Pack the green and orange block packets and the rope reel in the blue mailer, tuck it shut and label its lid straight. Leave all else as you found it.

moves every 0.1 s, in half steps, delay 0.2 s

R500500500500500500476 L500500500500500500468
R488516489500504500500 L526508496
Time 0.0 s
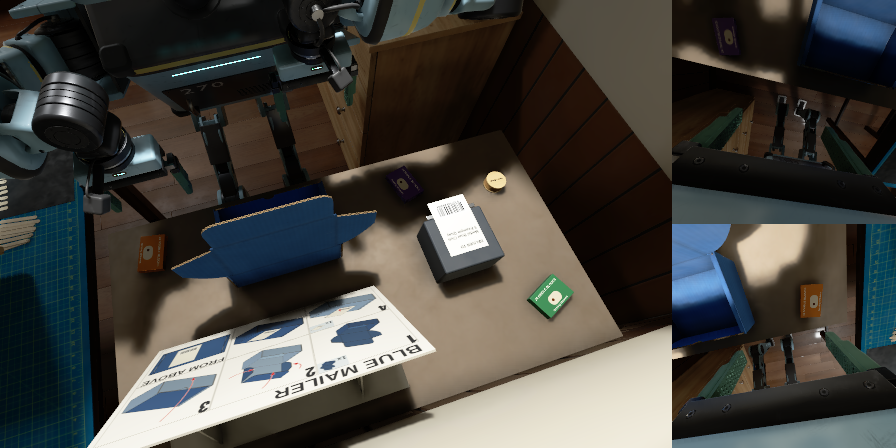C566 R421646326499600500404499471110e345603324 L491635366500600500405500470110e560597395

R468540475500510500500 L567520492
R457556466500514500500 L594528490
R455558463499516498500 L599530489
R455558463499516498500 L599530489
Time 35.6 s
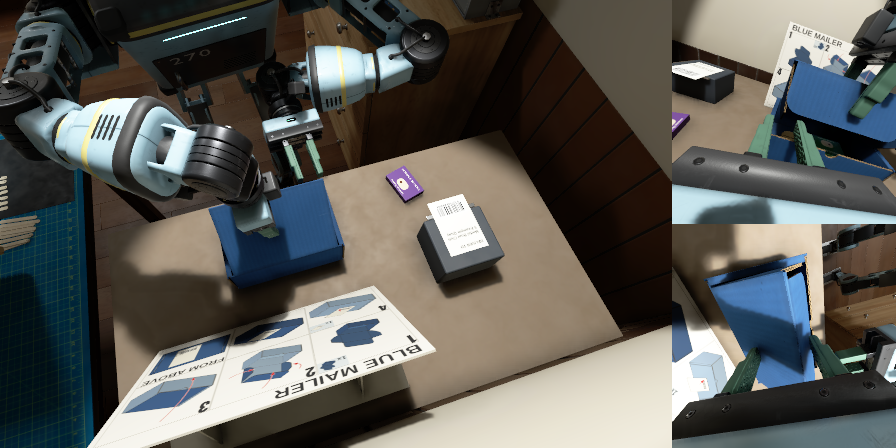C566 R470652322509599514470490595068e391607338 L488658346535514407407497464043e546641412

R497532508467502489500 L586510492531518447500e556440589
R495532507467500489496 L584508491532518448500e543448587
R497530505470500489500 L584508493532518448500e531454582
R497520503483500493500 L584508493532518448500e526456576
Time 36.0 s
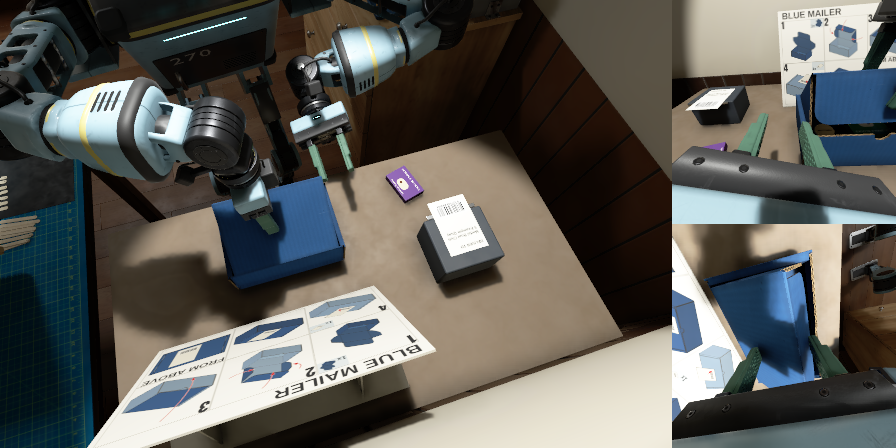C566 R469657324516598488471516594066e382604337 L506659345530522407410539480044e558629431

L570508495526514457500
R499506498500500500503 L534506497
hold
L499500498500500500500
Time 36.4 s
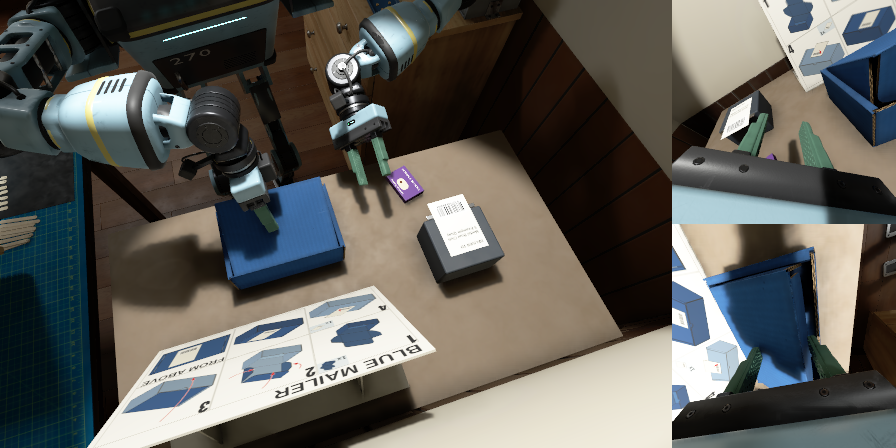C566 R469661325521595478471528592064e380604337 L522660344529530409427569500044e562623442

R499502498500502500497
hold
hold
R500500500
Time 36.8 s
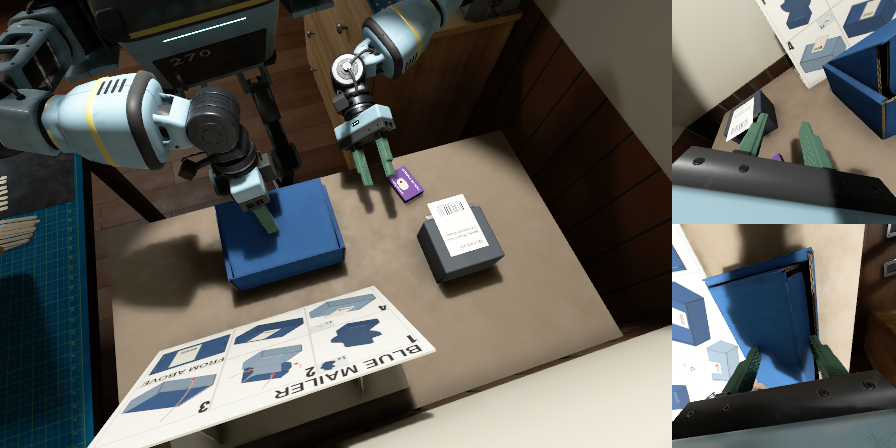C566 R469660325521595477472528592066e380604337 L522660344529530409428569500044e562623442

hold
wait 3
L508500501503502495500
R498502501 L520500499507504486500
L547502496516510470500
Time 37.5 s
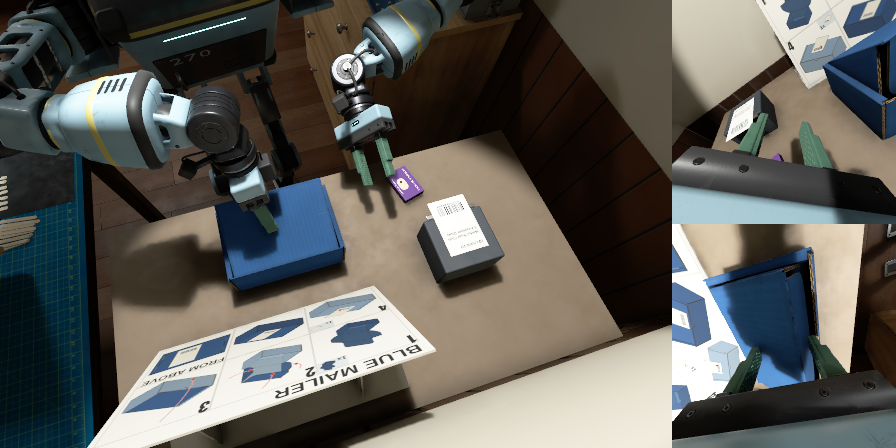C566 R469660325521595477472528592065e380604337 L522660344529531409429570501044e562622443

L573506495527516455500
L584506496531518450500
L588508495531518447500e506490540
L587508494531518447500e504500529
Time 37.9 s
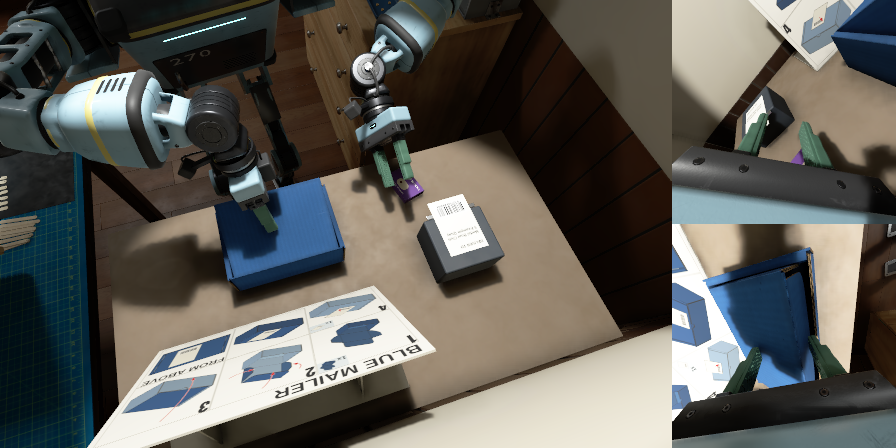C566 R469660325521595477472528592065e380604337 L536661343530538412453586521044e563619451

L580506495529516451500e504504523
L548502498518510469500e502504511
L516502500
hold
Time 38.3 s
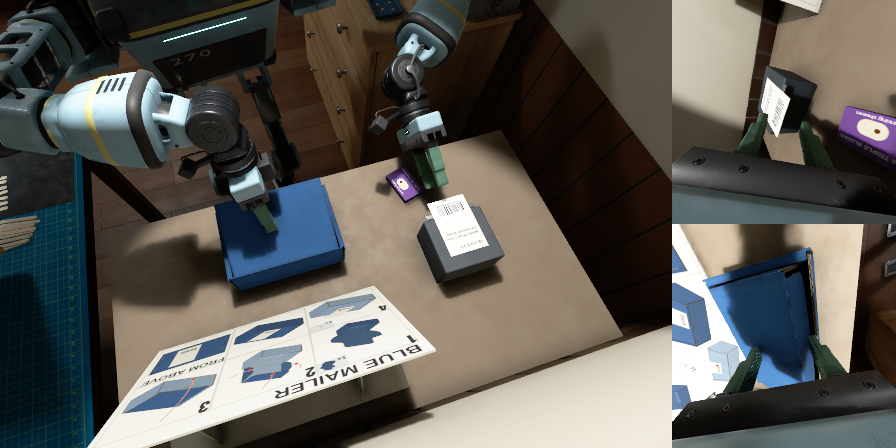C566 R469660325521595477472528592065e380604337 L552663342534544417486590542044e564619456

L500500500500500500500
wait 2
R497498505523500509505 L506502476
R495494512544502515500 L512504455
R496500511539500511500 L514506451
